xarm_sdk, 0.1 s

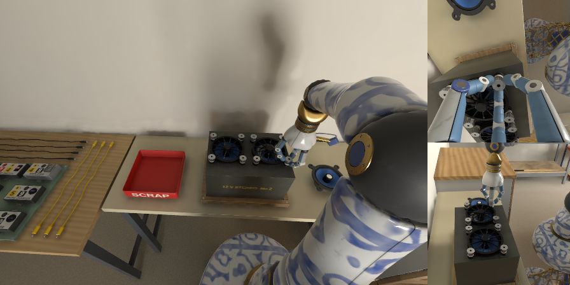R 426 -85 213, 0 0 -100, -72 69 0, 19, tips 0 -18 146, 15 8 146, -15 9 146. Base. Camera 20 155 711, 69 4 -73, 5 -100 0
arm.set_servo_cartesian([426.2, -84.6, 212.8, -180.0, 0.4, -133.7])
arm.set_gripper_position(114)
arm.move_thumb(0.0, -17.6, 145.7)
arm.move_index(15.3, 8.4, 146.5)
arm.move_middle(-15.2, 8.7, 146.1)
base.move(0.0, 0.0, 0.0)

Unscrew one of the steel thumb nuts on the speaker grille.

arm.set_servo_cartesian([426.2, -84.5, 213.6, -180.0, 0.4, -136.7])
arm.set_gripper_position(32)
arm.move_thumb(0.0, -17.1, 145.2)
arm.move_index(13.8, 7.4, 146.0)
arm.move_middle(-14.2, 7.7, 145.6)
base.move(-0.1, 0.0, 0.0)
